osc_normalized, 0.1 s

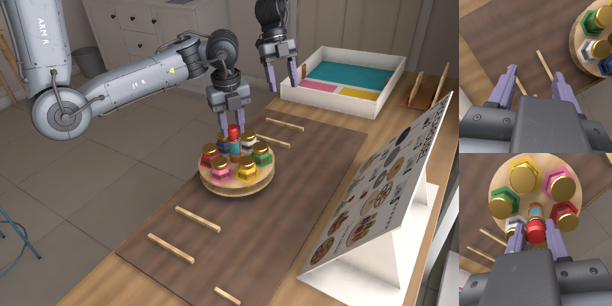R 201 -25 934, 1 -1 -100, -60 -80 0, 32. L 226 206 952, 33 -26 -90, -62 -79 0, 56. Base. Camera 631 -571 1402, -50 61 -62, 82 57 -10

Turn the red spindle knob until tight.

[0.001, 0.003, 0.000, -0.002, 0.003, -0.328, 0.59, 0.000, 0.000, 0.000, 0.000, 0.000, 0.000, -0.19, 0.000, 0.000, 0.000]
